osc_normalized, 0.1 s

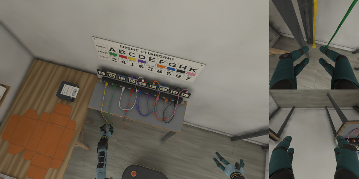R 391 -350 1056, 57 0 -82, 0 100 0, 112, tips 19 -66 131, 19 66 131, -19 66 131, -19 -66 131. L 439 438 515, 71 17 -68, 24 -97 1, 26, tips 19 21 131, 19 -21 131, -19 -21 131, -19 21 131. Base. Camera 249 139 2227, 32 10 -94, 28 -96 0

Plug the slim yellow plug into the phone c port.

[0.000, 0.000, 0.000, 0.000, 0.000, 0.000, -1.00, 0.000, 0.000, 0.000, 0.000, 0.000, 0.000, 0.000, 0.000, 0.000, 0.000, 0.000, 0.000, 0.015, 0.004, -0.016, 0.005, -0.011, 0.000, 0.53, 0.000, 0.000, 0.000, 0.000, 0.000, 0.000, 0.000, 0.000, 0.000, 0.000, 0.000, 0.000, 0.000, 0.000, 0.000]
